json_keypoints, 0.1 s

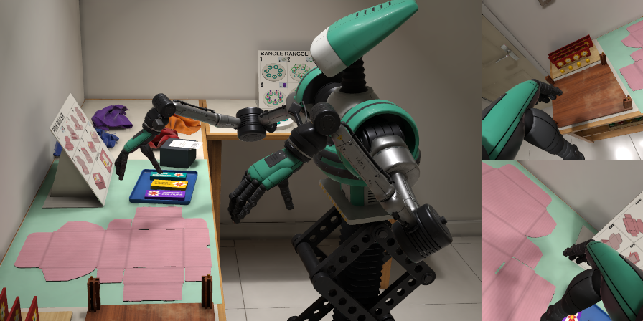R 594 -262 944, -15 2 -99, 99 -8 -15, 96, tips 15 -12 123, 21 106 124, 4 106 125, -13 107 122, -28 104 102. L 370 456 1143, 0 -16 -99, -99 -13 2, 96, tips 15 12 123, 21 -106 124, 4 -106 125, -13 -107 122, -28 -104 102. Base. Camera 627 1631 1688, -17 -92 -35, -99 17 3
{"right": {"points": [612.2, -263.9, 1063.0, 537.0, -257.3, 953.2, 651.3, -266.7, 935.7], "thumb": [15.0, -12.1, 123.0], "index": [21.1, 105.7, 124.2], "middle": [4.0, 106.4, 125.3], "ring": [-12.5, 106.8, 121.6], "little": [-28.2, 104.5, 102.2]}, "left": {"points": [369.4, 474.4, 1261.7, 312.1, 448.1, 1144.2, 427.1, 463.3, 1142.0], "thumb": [15.0, 12.0, 123.1], "index": [21.1, -105.7, 124.2], "middle": [4.0, -106.2, 125.3], "ring": [-12.5, -106.9, 121.5], "little": [-28.1, -104.4, 102.2]}, "base": [0.0, 0.0, 0.000]}

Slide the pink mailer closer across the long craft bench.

{"right": {"points": [612.3, -263.8, 1062.5, 537.0, -257.2, 952.7, 651.3, -266.6, 935.1], "thumb": [14.9, -12.0, 123.1], "index": [21.1, 105.6, 124.3], "middle": [3.9, 106.3, 125.3], "ring": [-12.6, 106.7, 121.6], "little": [-28.2, 104.3, 102.2]}, "left": {"points": [402.5, 499.2, 1208.2, 345.3, 456.6, 1095.6, 458.6, 480.4, 1088.8]}, "base": [0.1, 0.2, 0.000]}
